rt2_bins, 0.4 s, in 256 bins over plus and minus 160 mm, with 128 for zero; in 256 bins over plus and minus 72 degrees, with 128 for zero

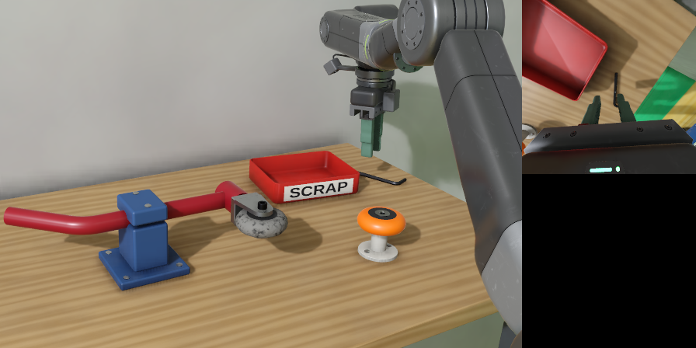R 727 -232 69, -4 -5 -100, 55 -84 2, 30. Base. Camera -215 488 476, 82 -43 -37, -45 -89 4

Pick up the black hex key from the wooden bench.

0 134 121 123 132 126 125 185 128 128 128
